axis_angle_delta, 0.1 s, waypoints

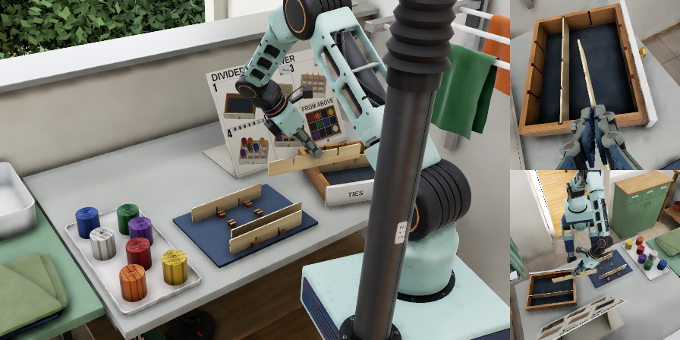R 579 -82 126, 5 -62 -78, -100 -7 0, 2. Base. Camera -555 484 816, 81 -29 -51, -33 -94 1

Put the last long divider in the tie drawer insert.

position: -0.1 -5.4 0.0; rotation: -0.08 -0.08 -0.99 2.5; gripper: 0.0
base: 0.0 0.0 0.0
